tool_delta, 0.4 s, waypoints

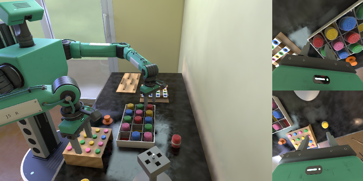R -198 456 421, 6 100 -2, -28 0 -96, 63. L 62 596 856, 0 100 0, -78 0 -63, 53. Base. Camera 684, -2 51 86, 100 4 0

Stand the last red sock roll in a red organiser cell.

R591419525500513500500 L441457440 B500500500
